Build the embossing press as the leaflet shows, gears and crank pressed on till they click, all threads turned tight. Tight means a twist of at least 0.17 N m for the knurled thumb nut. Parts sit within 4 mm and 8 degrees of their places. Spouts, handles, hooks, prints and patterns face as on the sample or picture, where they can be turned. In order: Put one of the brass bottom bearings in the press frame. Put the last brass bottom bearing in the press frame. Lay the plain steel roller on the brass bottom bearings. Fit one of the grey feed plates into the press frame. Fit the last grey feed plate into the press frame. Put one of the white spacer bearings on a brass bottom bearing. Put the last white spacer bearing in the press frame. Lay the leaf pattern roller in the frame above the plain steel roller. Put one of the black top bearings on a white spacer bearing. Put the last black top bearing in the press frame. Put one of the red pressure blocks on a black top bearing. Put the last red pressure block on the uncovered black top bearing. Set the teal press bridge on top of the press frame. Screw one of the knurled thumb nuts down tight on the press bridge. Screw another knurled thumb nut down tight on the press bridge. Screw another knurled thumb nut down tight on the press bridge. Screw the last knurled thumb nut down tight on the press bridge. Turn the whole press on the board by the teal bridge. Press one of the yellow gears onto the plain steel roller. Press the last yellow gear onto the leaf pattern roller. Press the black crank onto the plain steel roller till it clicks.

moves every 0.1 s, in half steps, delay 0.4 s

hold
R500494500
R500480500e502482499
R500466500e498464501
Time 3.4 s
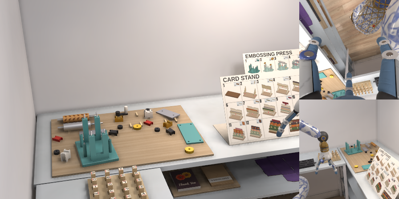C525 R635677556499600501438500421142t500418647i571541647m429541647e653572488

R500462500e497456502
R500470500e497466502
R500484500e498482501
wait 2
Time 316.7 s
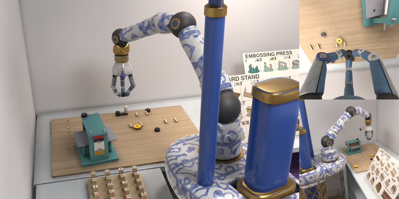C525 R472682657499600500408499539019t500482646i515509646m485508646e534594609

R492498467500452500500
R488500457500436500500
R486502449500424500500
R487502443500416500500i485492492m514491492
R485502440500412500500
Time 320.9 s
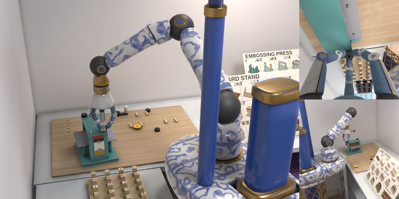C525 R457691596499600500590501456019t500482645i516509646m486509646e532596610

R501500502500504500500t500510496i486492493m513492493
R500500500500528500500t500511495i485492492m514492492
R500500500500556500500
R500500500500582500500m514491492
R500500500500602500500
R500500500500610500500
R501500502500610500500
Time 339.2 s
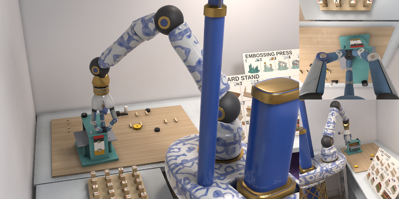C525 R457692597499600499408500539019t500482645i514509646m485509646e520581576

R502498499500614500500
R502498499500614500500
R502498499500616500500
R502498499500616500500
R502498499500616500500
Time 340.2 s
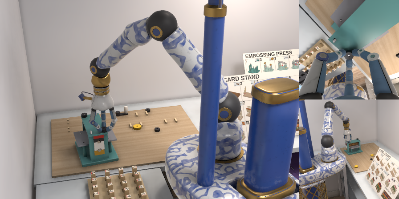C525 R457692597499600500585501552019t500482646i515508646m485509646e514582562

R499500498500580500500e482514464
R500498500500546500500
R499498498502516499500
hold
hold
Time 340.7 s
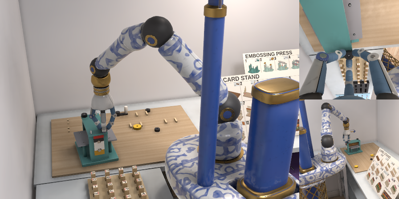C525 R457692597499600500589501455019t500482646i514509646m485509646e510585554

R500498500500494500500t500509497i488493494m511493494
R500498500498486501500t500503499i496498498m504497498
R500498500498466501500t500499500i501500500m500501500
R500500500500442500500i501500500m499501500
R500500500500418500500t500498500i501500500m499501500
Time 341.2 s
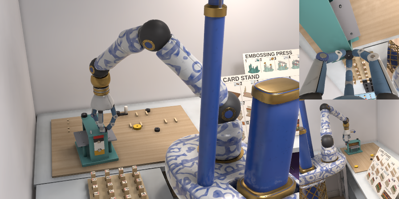C525 R457692597500600500582501443019t500482646i514509646m485509646e508586550

R500498500500400500500t500498500i501500500m499501500
R500498500500392500500i501500499
R500500500500392500500t500500499
R500500500500392500500
R502500499500390500500t500501500
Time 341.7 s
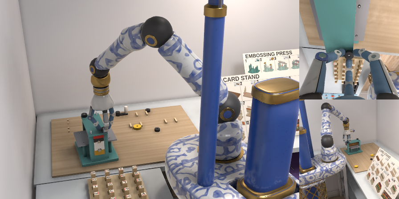C525 R457692597499600500600501492024t500480646i517511647m483509646e510585553

R502500499498390501500i502501500m499501499
R500498500497392499500
R501500502499392498500m499501500
R500500500500392500500t500499500
R500498500500392500500t500498500
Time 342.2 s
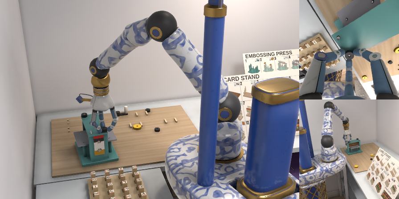C525 R457692597499600501557500582025t500479646i518511646m482510646e514582561

R500498500500392500500
R500500500498392501500m499500500
R500500500498390501500e508500519
R501500502500392500500
R502500499500392500500
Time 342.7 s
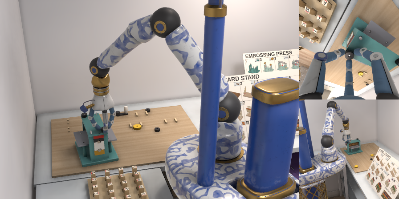C525 R457692597500600500459500591028t500478646i519512646m481511646e517581568

R502500499499392498500
R500500500499392498500
R500500500500390500500
R501498502500390500500
R501498502500392500500
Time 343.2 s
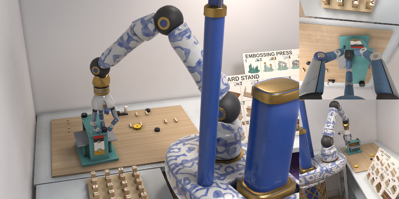C525 R457692596499600500401499511029t500478646i519512646m480511646e520581574

R500500500500392500500
R500502500500392500500
R500500500500392500500
R500500500500392500500
R500500500500392500500
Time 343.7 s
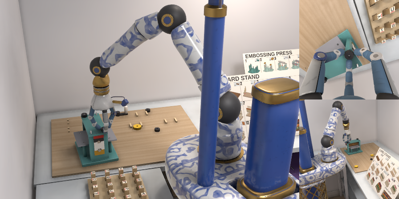C525 R457692597499600500440499420029t500478646i519512646m480511646e522582581

R500500500499392498500
R500498500499392498500
R500500500498392501500
R502500499498392501500
R502500499500404500500
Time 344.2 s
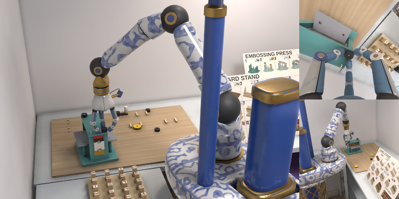C525 R457692596500600500538500408029t500478646i519512646m480511646e525584589

R500500500500424500500
R500500500500456500500
hold
hold
Rt500501500i498498500m502499500e504504509
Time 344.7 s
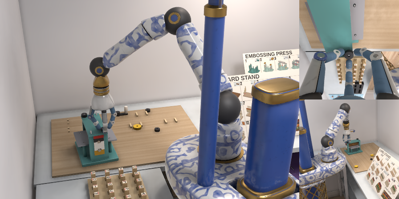C525 R458692596500600499598500479029t500478646i519512646m480511646e528587597

R500500500500506500500t500504500i497497500m504498500
R501500502500512500500i496497500e504506509
R500500500500518500500t500504500i496498500m504498500
R500500500500538500500t500499500i500501500m504498500
R500500500500562500500t500504498i495497497m505497497
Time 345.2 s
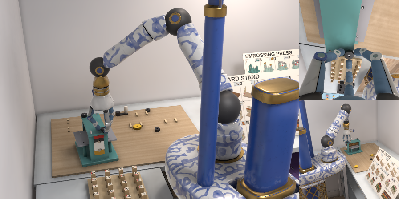C525 R458692596500600499600500491027t500478646i518511646m481511646e528588599

R502500499500586500500t500509496i488494494m511493494
R500498500500606500500t500513494i484491491m514490491
R500498500500614500500
R500498500501616502500
R500498500500614500500
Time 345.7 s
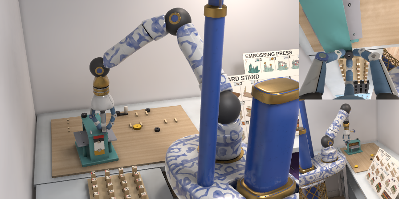C525 R458692596500600499589500453021t500481646i516509646m485510646e528588598

R500498500500614500500
R501498502500614500500
R503498501502616499500
R502498499502616499500
R502498499500614500500
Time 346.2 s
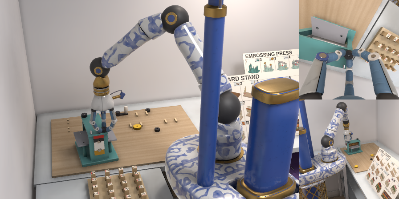C525 R457692596499600499501499400019t500482646i515508646m486509646e525584590

R503498501500614500500m513489492
R502498499500616500500
R502498499500616500500
R502498499500614500500
R502498499500616500500
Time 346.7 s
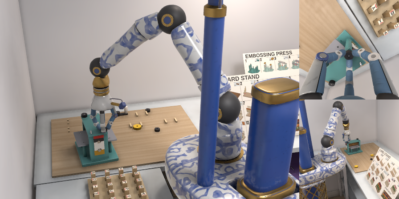C525 R457692596499600500412499453019t500482645i515508646m485509646e522582582

R502498499500616500500e487496467
R502498499500614500500
R502498499500614500500
R502498499500614500500
R502498499500616500500
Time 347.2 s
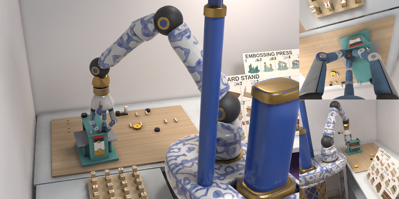C525 R457692597499600500419500558019t500482645i515509646m485509646e519581575

R501498497500616500500
R501498497500616500500
R501498497502616499500
R501498497502616499500i487491493m513488492
R502498499500614500500
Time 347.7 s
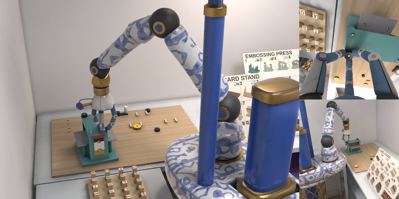C525 R457693597499600500514501599019t500482645i515509646m485509646e516581567

R502498499500614500500
R499498498500616500500
R499498498500614500500
R500498500502600499500
R500498500502580499500e480518460
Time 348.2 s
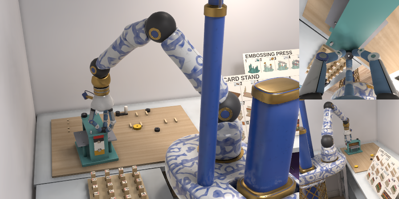C525 R457693597499600500595501533019t500482646i515508646m485508646e513582560

R500498500500548500500
hold
hold
R500498500500494500500t500509496i489494494m509491494
R500498500500486500500t500503499i496498498m503497498
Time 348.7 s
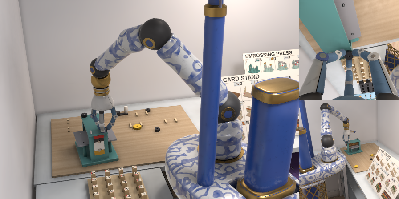C525 R457693597499600500584501446019t500482646i515508646m485508646e509586551

R500498500500464500500t500499500i501500500m500501500
R500498500500440500500t500499500m499501500
R500500500500414500500t500498500i502500500m499501500
R500500500500394500500
R500498500500386500500
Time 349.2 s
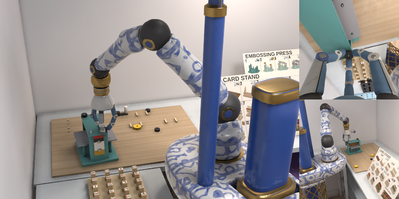C525 R457692597499600500587501450020t500481646i515509646m484508646e508586550

R500498500500384500500t500501500
R500500500498384501500
R500500500498384501500
R500500500500386500500
R502500499500384500500
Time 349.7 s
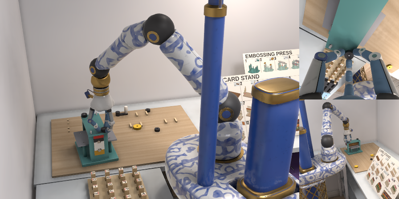C525 R457692597500600500593500538025t500479646i518510646m483510646e511583557

R502500499500384500500
R500498500500386500500
R500498500499386498500
R500500500499384498500
R500500500498384501500e508500522
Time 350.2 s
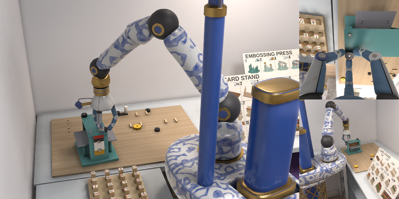C525 R457693597499600500508500600024t500480646i518510646m483510646e515581565

R500500500498386501500m501500499
R500500500500384500500
R501500502500384500500
R502498499500384500500
R502498499499386498500
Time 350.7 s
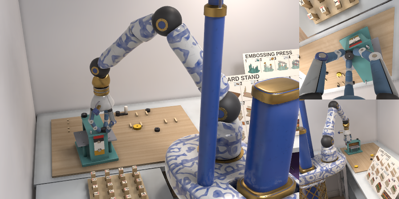C525 R457692596499600500415499552024t500480646i518509646m482510646e518581571

R500500500499386498500
R500500500500384500500
R500500500500384500500
R500500500500384500500m501500500
R500500500500386500500
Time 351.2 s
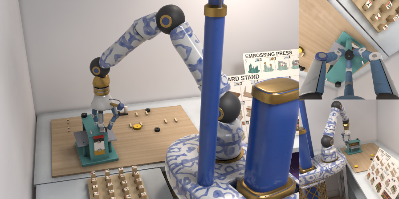C525 R458692596500600499415499448025t500480646i518509646m482510646e521581579

R502500499498386501500
R500500500498386501500
R501500502500384500500t500500499
R500500500500384500500
R500500500500388500500
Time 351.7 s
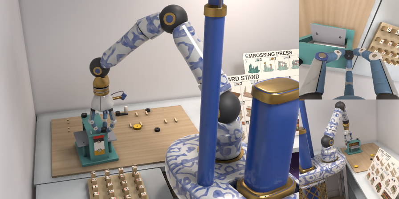C525 R457692596500600500508500400024t500480646i518509646m483510646e524583586

R500500500500400500500
R500500500500418500500
R500500500500454500500
R500498500500484500500
hold
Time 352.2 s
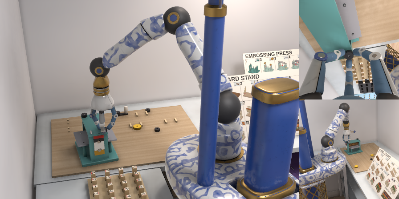C525 R458692596500600499592500460024t500480645i518509646m483510646e527586595

hold
R500500500500504500500t500500501i498500500
R500500500500506500500t500502501i496499500m503498500
R500500500500510500500m503498501
R502500499500518500500t500504501i500501500m499501501
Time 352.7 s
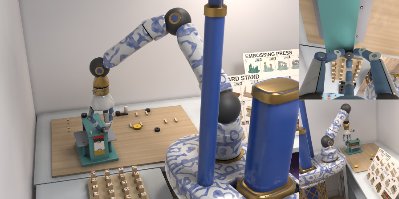C525 R457692596500600499599500489024t500480645i518509646m483510646e528588599

R502500499500536500500t500502499i496498498m503498498
R500500500500558500500t500507497i489494495m509494495
R501500502500582500500t500510494i484492491m514492492
R500500500500600500500t500511494i484492491m514492492
R500500500500606500500t500511494m514492492
